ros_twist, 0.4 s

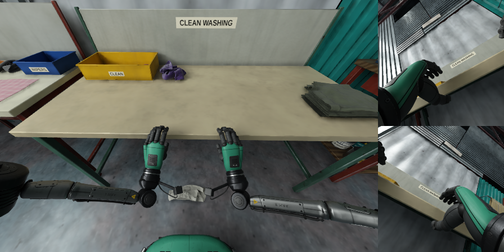R 502 -126 817, 95 14 -28, 28 2 96, 65, tips 15 7 124, 21 87 125, 4 86 125, -12 87 122, -28 90 109. L 507 96 818, 95 -14 -27, -27 1 -96, 65, tips 15 -7 124, 21 -87 125, 4 -87 125, -13 -87 122, -28 -89 109. Base. Head 0 34. Camera 175 0 1230, 70 0 -72, 0 -100 0

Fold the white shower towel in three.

right_twist: {linear: {x: 0.001, y: 0.000, z: 0.001}, angular: {x: 0.01, y: -0.01, z: 0.00}}
right_gripper: {position: 0.066}
right_thumb: {thumb_x: 0.000, thumb_y: -0.003, thumb_z: 0.000}
right_index: {index_x: 0.000, index_y: 0.002, index_z: 0.000}
right_middle: {middle_x: 0.000, middle_y: 0.004, middle_z: 0.000}
right_ring: {ring_x: 0.000, ring_y: 0.003, ring_z: 0.000}
right_little: {little_x: 0.000, little_y: 0.002, little_z: 0.000}
left_twist: {linear: {x: 0.001, y: 0.000, z: 0.000}, angular: {x: 0.00, y: 0.00, z: 0.00}}
left_gripper: {position: 0.065}
left_thumb: {thumb_x: 0.000, thumb_y: 0.004, thumb_z: 0.000}
left_index: {index_x: 0.000, index_y: -0.002, index_z: 0.000}
left_middle: {middle_x: 0.001, middle_y: -0.003, middle_z: 0.000}
left_ring: {ring_x: 0.000, ring_y: -0.004, ring_z: 0.000}
left_little: {little_x: 0.001, little_y: -0.003, little_z: 0.001}
cmd_vel: {linear: {x: 0.000, y: 0.000}, angular: {z: 0.000}}
head: {pan: 0.00, tilt: 0.00}
